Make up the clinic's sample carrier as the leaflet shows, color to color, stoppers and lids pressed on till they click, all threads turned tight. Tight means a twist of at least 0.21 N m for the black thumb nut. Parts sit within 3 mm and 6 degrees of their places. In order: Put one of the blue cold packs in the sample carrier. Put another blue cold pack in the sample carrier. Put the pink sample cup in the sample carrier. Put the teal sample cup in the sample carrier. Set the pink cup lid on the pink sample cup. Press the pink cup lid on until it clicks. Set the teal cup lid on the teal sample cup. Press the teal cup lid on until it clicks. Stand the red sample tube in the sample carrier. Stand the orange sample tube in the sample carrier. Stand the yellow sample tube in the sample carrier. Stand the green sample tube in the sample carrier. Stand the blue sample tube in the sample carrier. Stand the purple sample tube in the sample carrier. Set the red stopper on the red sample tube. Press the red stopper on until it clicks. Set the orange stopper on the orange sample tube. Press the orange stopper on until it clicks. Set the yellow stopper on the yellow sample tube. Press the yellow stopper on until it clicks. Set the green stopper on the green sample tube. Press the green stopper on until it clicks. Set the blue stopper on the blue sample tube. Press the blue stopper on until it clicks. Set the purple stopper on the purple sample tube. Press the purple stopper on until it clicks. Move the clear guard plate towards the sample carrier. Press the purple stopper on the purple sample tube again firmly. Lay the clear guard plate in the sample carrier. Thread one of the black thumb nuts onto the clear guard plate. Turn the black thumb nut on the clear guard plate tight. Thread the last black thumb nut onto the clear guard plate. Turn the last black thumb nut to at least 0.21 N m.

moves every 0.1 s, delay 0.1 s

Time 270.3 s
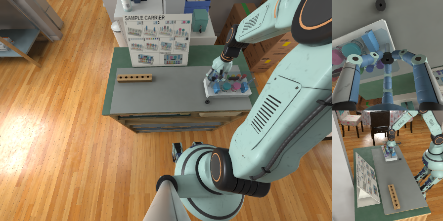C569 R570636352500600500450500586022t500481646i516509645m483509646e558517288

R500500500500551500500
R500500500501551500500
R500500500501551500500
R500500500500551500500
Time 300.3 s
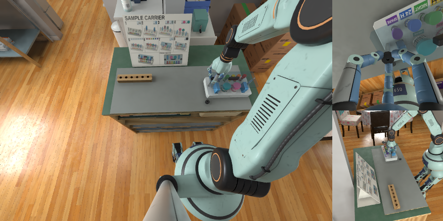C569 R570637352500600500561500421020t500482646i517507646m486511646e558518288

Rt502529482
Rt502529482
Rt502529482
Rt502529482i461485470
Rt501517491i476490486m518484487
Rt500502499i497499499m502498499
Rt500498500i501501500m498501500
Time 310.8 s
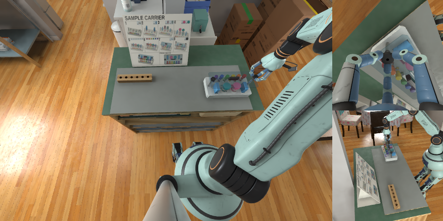C569 R633635355500600499408500461023t500481645i517510645m483510646e586531295

R500505500t500504499i495497498m506497498
Rt500503499i497498499m504498499
Rt500504499i496498499
Ri495498498m504497498
Rt500506498i494497498m505497498
R500501501500504500500t500507497i492496496m508496496
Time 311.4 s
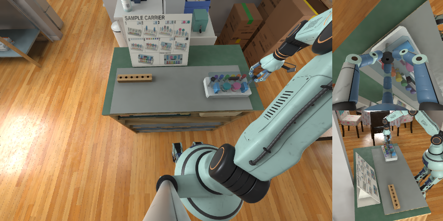C569 R633636355500600499408500461023t500480646i517510645m483509646e587531295

R500501501500522500500t500511495i488493494m512493494
R500501500500541500500i487493494
R500501500500550500500i486494494m511492494
R500501500500552499500
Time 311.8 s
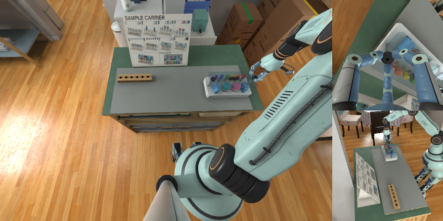C569 R633636355500600499400500502022t500481645i517509645m484510645e587531295

R500501500500552499500
R500500501501551500500
R500500500501551500500
R500501500500552500500
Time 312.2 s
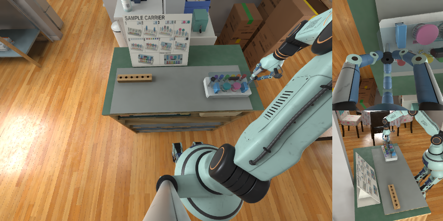C569 R633636355500600500431500572022t500481645i517509645m484509645e587531295

R500501500500551500500
R500501500500551500500
R500501500500551500500
R500500500500551499500
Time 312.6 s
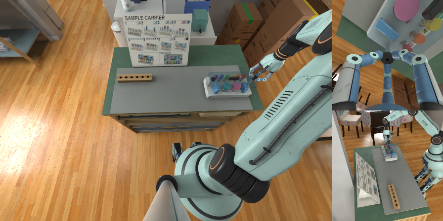C569 R633636355499600500503500600022t500481645i516509645m484509646e587531295

R500500500500551499500
R500501500501551500500
R500501500501551500500
R499500500500551500500
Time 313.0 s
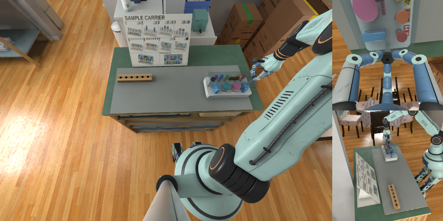C569 R633636355499600501572500569022t500481645i516509645m483509646e587531295

R499500500500552500500
R500500500500551499500
R500500500500552499500
R499500500500551500500
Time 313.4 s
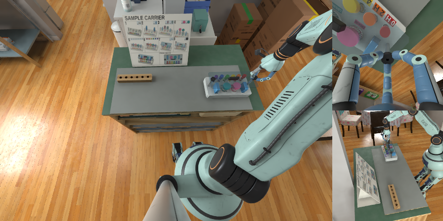C569 R633636355500600500600500497022t500481645i516510645m483509646e587531295

R499500500501551500500
R500501500501551500500t500509496i488492493m513491493
R499500500500551500500
R499500500500552500500
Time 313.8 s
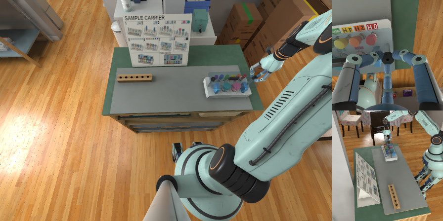C569 R633636355500600501569501427022t500481645i516509645m484510646e587531295

R499500500500552499500
R499500500500552499500t500507497i490495495m509493495
R500500501500551500500t500503499i496499499m503498499
R500500501500548500500t500499500i501501500m499501500
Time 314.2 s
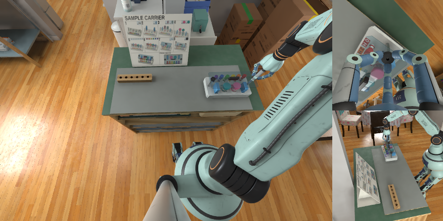C569 R633636354501600500497500400022t500481645i517509645m484510646e587531295

R500500500500530500500t500497500i502502500m497502500
Ri502501500
hold
hold
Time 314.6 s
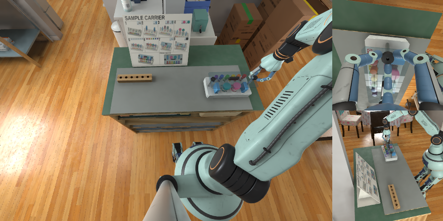C569 R633636354500600500462500408028t500478646i520511646m482512646e587531295

R500500500500477500500t500499500i501501500m498501500
R500500501500455500500t500498501m497501501
R500500500500448500500t500497501i502502501
R500500500500446500500
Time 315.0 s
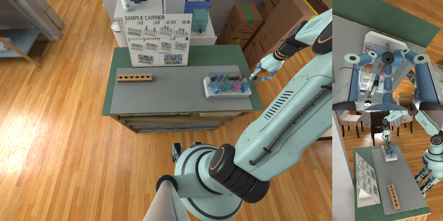C569 R633636355501600500505500400031t500477646i520511646m480512646e586531295

R500500500500446500500
R500500500500447501500
R500500500499447501500
R500500500500447500500
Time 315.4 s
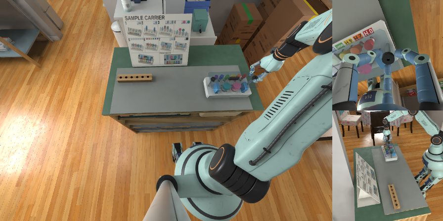C569 R633636355500600501576500436034t500475646i522513647m479513647e587531295

R500500500500447500500
R500500500500447500500
R500500500499447501500
R500500500499446501500
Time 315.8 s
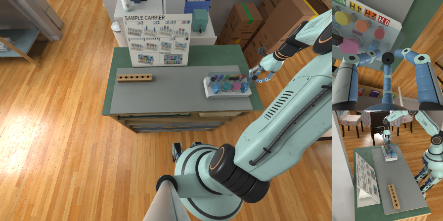C569 R633636355500600501599500512034t500475646i522513647m479513647e587531295

R500500500500447500500
R500500500500447500500
R500500500500446500500
R500500500500447501500
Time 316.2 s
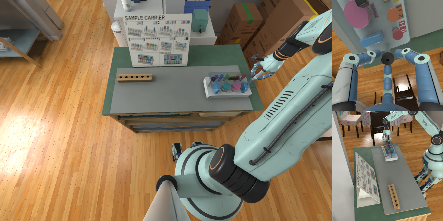C569 R633636355500600500559500581034t500475646i522513647m479513647e587531295

R500500500499447501500
R501500500499446500500
R500501500500447500500
R500500500500447500500
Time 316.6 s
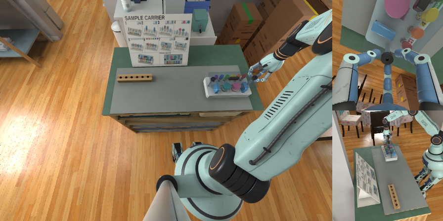C569 R633636355499600500481500598034t500475646i522513647m479513647e587531295

R500500500500447500500
R500500500500447500500
R500500500499446500500
R500500500499446500500
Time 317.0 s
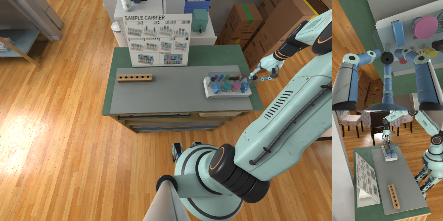C569 R633636354500600500416500554034t500475646i522513647m479513647e587531295

R500500500500447501500
R500500500500447501500t500505500i496497500m504497500
R500500500500447500500
R500500500500451500500i496497500m504497500
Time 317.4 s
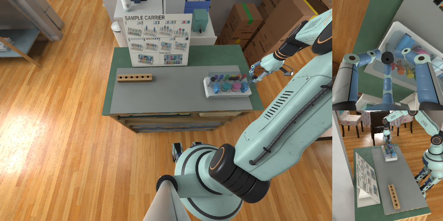C569 R633636355500600500403500475030t500477646i520512647m480512647e587531295

R500500500500469500500i498499499m502499499
Rt500505498i493496497m507496497
Rt500510496i487493494m513494494
R500500500500500500500t500511494i485491492m515493492
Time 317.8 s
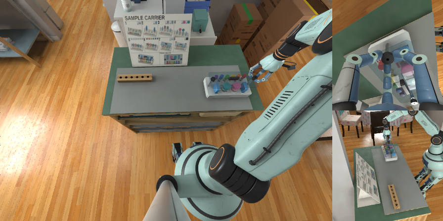C569 R633636355500600500419500442023t500480646i517510646m483509646e587531295

Rt500511495m514493493
R500499500500504500500
R500499500500523500500t500510496
R500499500500543500500
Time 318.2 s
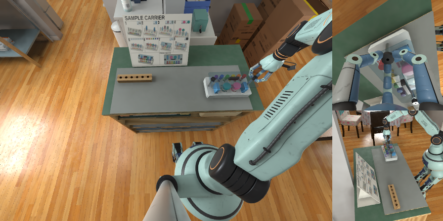C569 R633636355500600500411500454022t500481646i517509646m484509646e587531295

R500499500500552499500
R500499500500553499500
R499499500500553500500
R500500500501553500500
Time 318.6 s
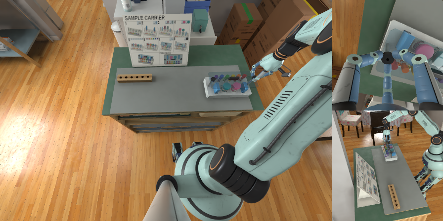C569 R633636355500600499405500532022t500480646i517509646m484509646e587532295

R500500500501554499500
R499499500500554500500
R499499500500553500500
R500500500500553500500
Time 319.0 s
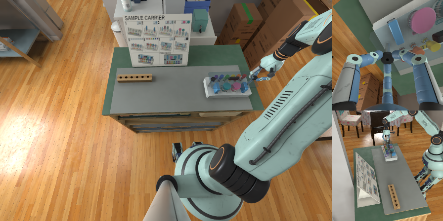C569 R633637355500600500459500591022t500480646i517509646m483509646e587531295

R499499500500554500500
R499499500500554500500
R499500500501553499500
R499500500501553499500
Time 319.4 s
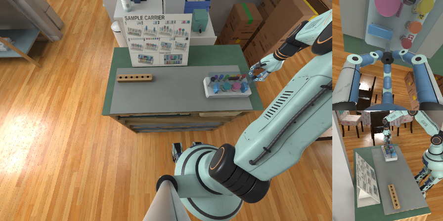C569 R633637355500600500538500592022t500480646i517509646m483509646e587531295

R499499500500554500500
R499499500500554500500
R499500500501553500500
R499499500501554500500
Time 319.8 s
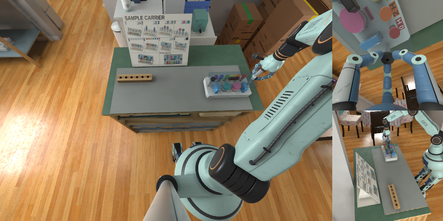C569 R633637354500600501594500535022t500481646i516510646m483509646e587531295

R500499501500554500500
R500500501500554499500
R499499501500554499500
R499499501501553500500i488491493
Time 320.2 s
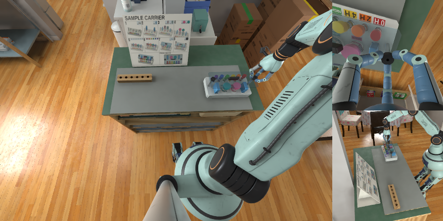C569 R633637355500600500589500455022t500481646i517510646m483510646e587531295

R500500500501553500500
R500499500500553499500
R500499501500554499500
R500500501500553500500t500507497i489494495m510494495
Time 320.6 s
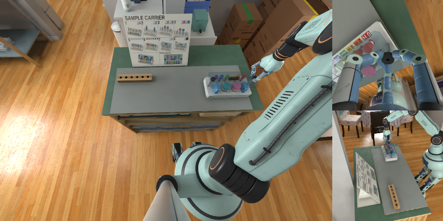C569 R633637354501600500529500404022t500481646i518509646m484510646e587531295

R500499500500553500500t500502499i496498499m503498499
R500499500500550499500t500499500i501500500m499500500
R500500500500531499500t500497500i502501500m497502500
R500500500500510500500t500496500i503502500m497502500
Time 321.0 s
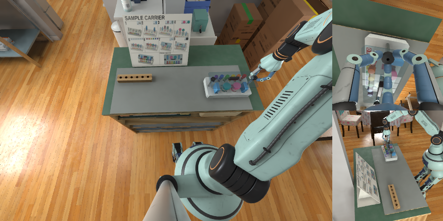C569 R633636355501600500463500407026t500479646i520510647m482511646e587531295

hold
R500500500500500500500
Rt500499500m498501500
R500500500500496500500t500499500
R500500500500477500500i500501500
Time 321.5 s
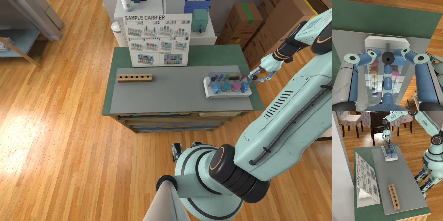C569 R633636355501600500462500407032t500476646i522512647m480512646e587531295

R500500500500457500500m499500500
R500500500500448501500t500499500
R500500500500447501500
R500500500500447500500
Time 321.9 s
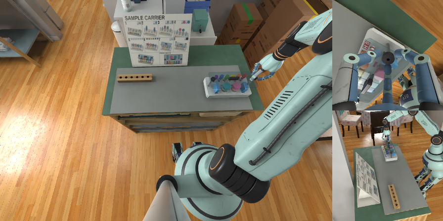C569 R633636355500600500525500403034t500475646i521512647m478513646e587531295

R500500500500446500500
R500500500500446500500
R500500500500446500500
R500500500499447501500
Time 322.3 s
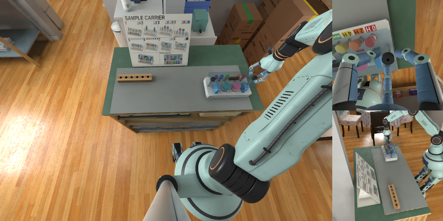C569 R633637355500600501588500452034t500475646i521513647m478513646e587531295

R500500500499447501500
R500500500500447500500
R500500500500446500500
R500500500500446500500
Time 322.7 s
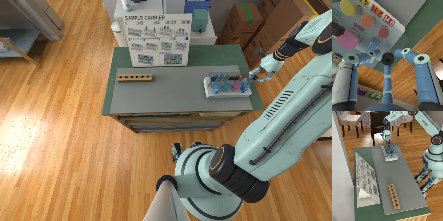C569 R633637355500600501595500531034t500475646i521513647m478513646e587531295

R500500500499447501500
R500500500499446501500
R500500500500446500500
R500500500500447500500
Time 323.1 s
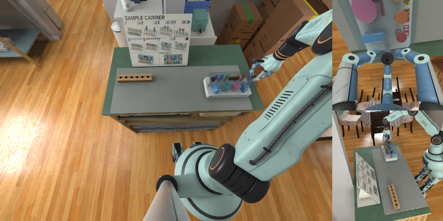C569 R633637355499600500542500591034t500475646i521513647m478513646e587531295

R500500500500446500500
R500500500500447500500
R500500500499446500500
R500500500499447500500
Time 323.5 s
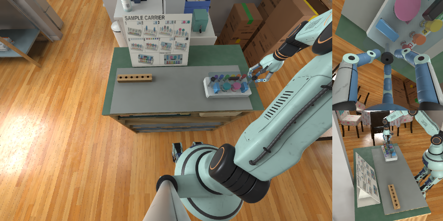C569 R633636355500600500462500593034t500475646i521513647m478513646e587531295

R500500500500447501500
R500500500500447501500
R500500500500446500500
R500500500500446500500
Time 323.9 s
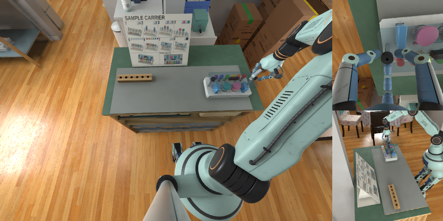C569 R633636355500600500407500536034t500475646i521513647m478513646e587531295

R500500500499446500500t500504500i495497500m504498500
R500500500499447500500
R500500500500451500500m504498500
R500500500500470500500t500504500i497498499m504498500
